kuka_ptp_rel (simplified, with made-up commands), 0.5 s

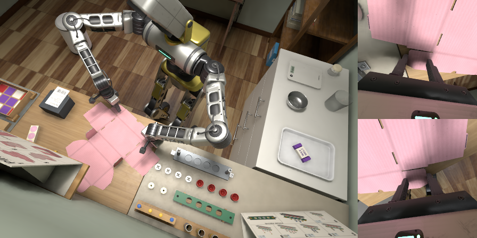R joints 98 41 -123 114 -92 54 -106, 379 -134 20, 0 16 -99, -4 -99 -16, 48. L joints 98 44 -123 112 -90 55 -117, 391 155 21, -1 -16 -99, -3 -99 16, 49. Torso joints 384. Base. Camera 594 442 1057, -35 -23 -91, -65 76 6

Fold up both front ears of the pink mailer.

R: PTP_REL {A1 -0.79, A2 6.65, A3 5.41, A4 0.06, A5 9.05, A6 -4.70, A7 -10.86}
R: GRIP(45.7)
L: PTP_REL {A1 -0.94, A2 5.75, A3 5.91, A4 -0.61, A5 10.59, A6 -3.00, A7 -10.50}
L: GRIP(46.0)
